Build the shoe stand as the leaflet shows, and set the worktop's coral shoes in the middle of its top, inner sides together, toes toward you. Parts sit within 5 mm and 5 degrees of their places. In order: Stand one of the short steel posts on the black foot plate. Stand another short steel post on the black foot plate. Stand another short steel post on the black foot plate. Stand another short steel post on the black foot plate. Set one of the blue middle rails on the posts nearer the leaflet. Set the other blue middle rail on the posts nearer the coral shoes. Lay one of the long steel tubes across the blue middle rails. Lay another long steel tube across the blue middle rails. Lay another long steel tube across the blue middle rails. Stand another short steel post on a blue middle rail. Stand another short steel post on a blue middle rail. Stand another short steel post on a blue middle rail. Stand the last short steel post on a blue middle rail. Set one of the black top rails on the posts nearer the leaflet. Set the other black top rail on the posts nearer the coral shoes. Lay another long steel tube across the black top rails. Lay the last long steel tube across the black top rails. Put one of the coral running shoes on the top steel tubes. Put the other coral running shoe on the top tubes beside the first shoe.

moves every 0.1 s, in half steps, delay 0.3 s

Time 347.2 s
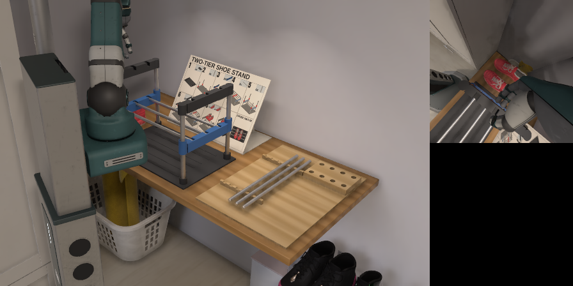C528 R420639685543576452444564552029t515525625i524569625m506569625e423560612

R572502454t501506498i500498499m500498499
R581502450500500502500t500500501i500498501m500498501
R585502446t500505499i500498500m500497499
R587502446t500497501i500501500m500501500
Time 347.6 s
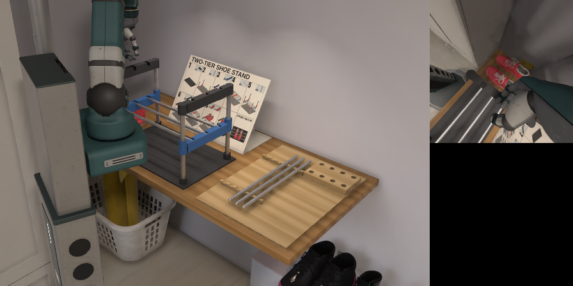C528 R429639680542577452444564552020t515530624i524565625m506565625e425558608

R587502444500500502500t500498500i500501500m500501500
R587502446t500497501i500501501m500501501
R587502446500500502500
R587502446i500499500
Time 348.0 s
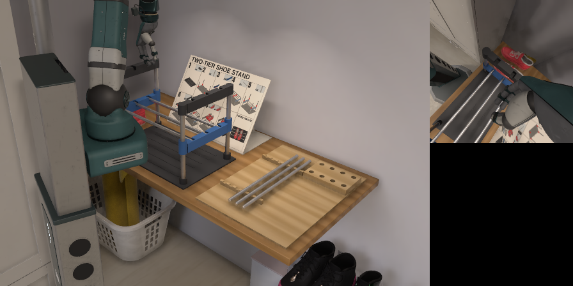C528 R448640668541577452443563553017t515532624i524564625m506564625e431553598

R587500446500498502500
R585500446
R585502446500500502500
R587502448
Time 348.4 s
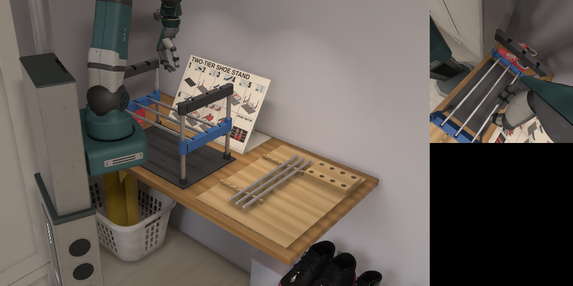C528 R468641656540578452442562553019t515530625i524564626m506564626e435551591

R587502448502500502500
R587502448
R587502448
R587502448502500502500
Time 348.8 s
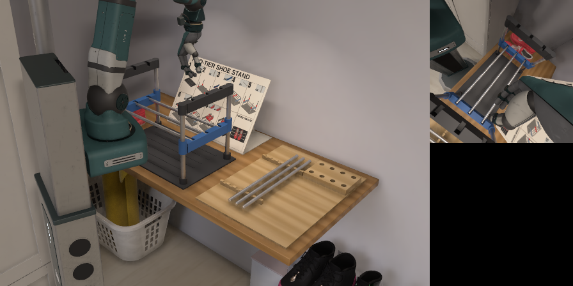C528 R487641644539579452441561553019t515530625i524564626m506564626e439551587

R587502448
R587506448
R585514448502498500500
R581532452
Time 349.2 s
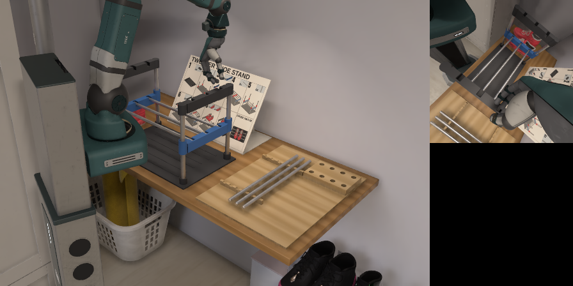C528 R506642631538580453441560554019t515530625i524564626m506564626e445552586

R574552458502498498500
R560570467502498498500
R547584474504496496500
R539592478
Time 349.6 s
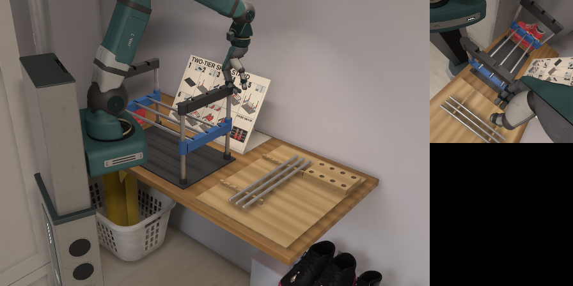C528 R524647620538581454440559554019t515530625i524564626m506564626e454554586

R535596480502496496500
R535596480502494494500
R535596480502496494500
R531596482502496496500
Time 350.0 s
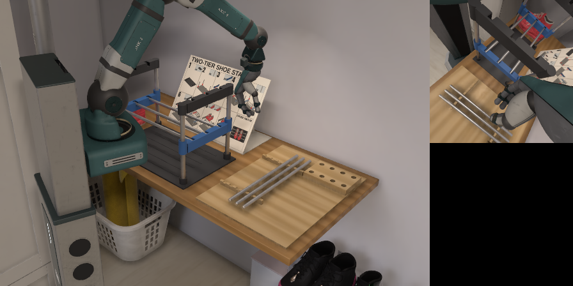C528 R534665614540581456440559554019t515530625i524564626m506564626e465560588

R529594485502496496500
R523588489
R514582493
R508574496500498498500
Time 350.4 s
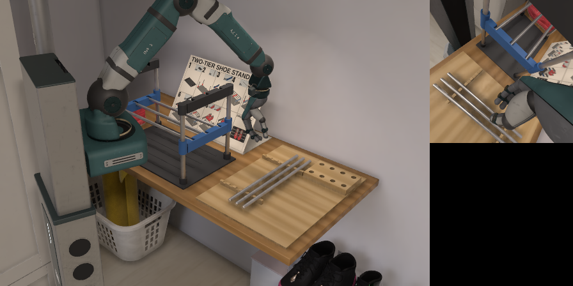C528 R542686610543580459440560553019t515530625i524564626m506564626e476568590

R504566498
R500552500
R498538500
R498520500
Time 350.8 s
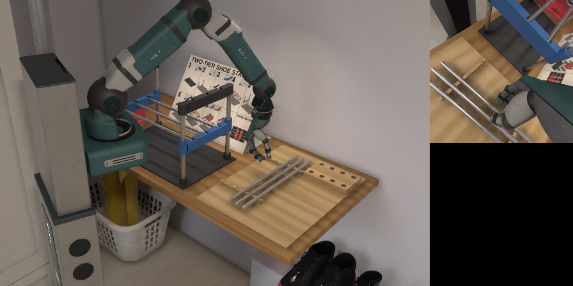C528 R545703608544580460440560553019t515530625i524564626m506564626e486577593

R500506500
hold
hold
hold
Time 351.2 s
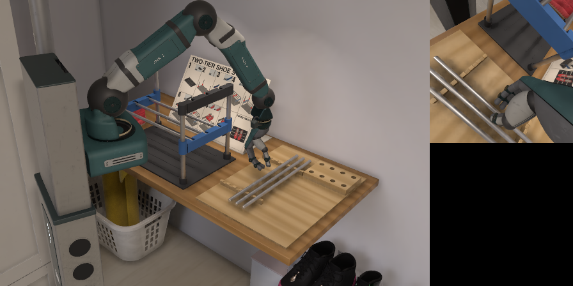C528 R545710608545580460440560553019t515530625i524564626m506564626e490582595

R500514502
R502530502
R504536498
R506534494
R508528492
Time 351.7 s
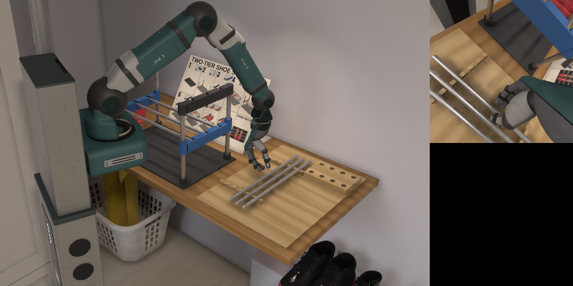C528 R545712608545580460440560553019t515530625i524564626m506564626e490583595

R511522491
R506512494
R502504498
hold
